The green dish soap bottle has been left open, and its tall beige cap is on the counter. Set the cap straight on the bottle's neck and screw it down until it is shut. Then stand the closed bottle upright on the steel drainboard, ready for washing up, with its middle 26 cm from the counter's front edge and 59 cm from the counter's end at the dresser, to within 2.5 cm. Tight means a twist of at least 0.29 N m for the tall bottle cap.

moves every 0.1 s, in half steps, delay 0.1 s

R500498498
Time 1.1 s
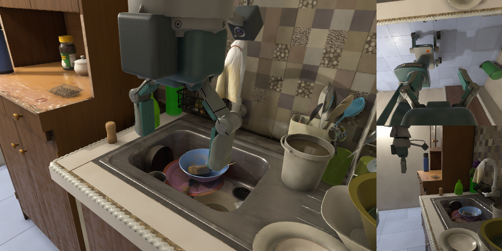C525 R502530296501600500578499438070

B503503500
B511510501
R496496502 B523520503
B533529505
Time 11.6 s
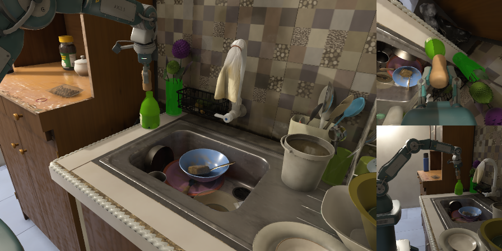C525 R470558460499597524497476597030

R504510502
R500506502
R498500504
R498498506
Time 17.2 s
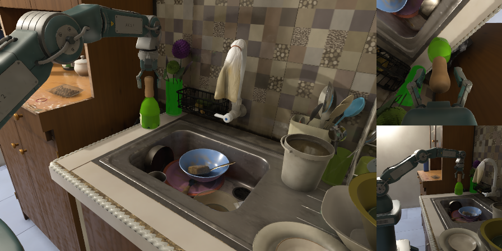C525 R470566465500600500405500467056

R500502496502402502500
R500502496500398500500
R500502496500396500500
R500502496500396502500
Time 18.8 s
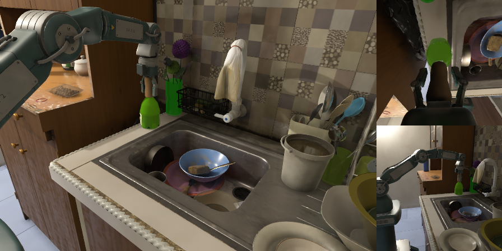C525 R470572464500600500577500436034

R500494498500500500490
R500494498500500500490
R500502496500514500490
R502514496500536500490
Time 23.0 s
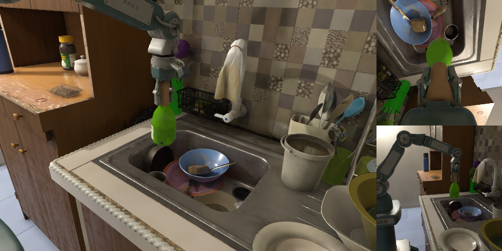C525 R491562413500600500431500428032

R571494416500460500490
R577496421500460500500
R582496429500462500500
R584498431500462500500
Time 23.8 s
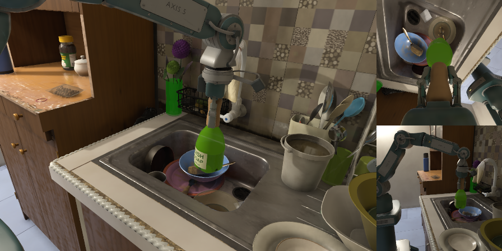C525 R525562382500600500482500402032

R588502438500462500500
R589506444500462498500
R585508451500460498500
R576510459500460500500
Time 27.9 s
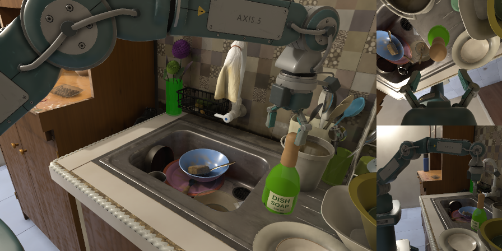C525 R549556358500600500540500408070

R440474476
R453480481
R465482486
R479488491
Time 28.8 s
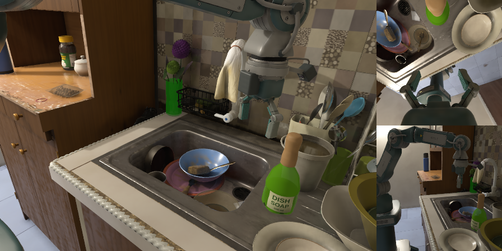C525 R536551352500600500540500408070

R500496498
hold
hold
hold
hold
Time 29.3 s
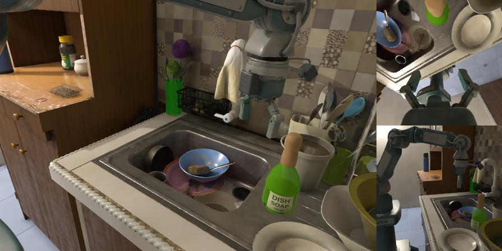C525 R537551352500600500540500408070

hold
hold
hold
hold
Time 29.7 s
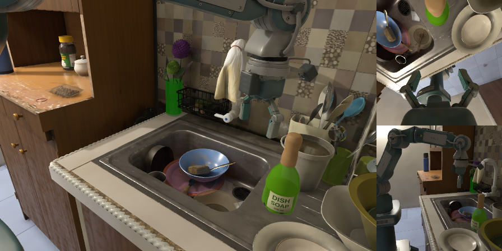C525 R537551352500600500540500408070

hold
hold
hold
hold
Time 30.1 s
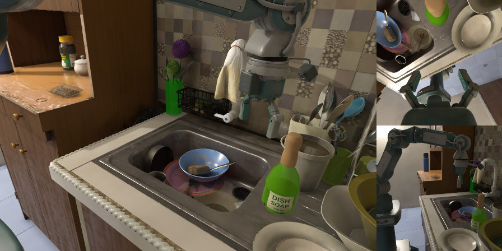C525 R537551352500600500540500408070

done
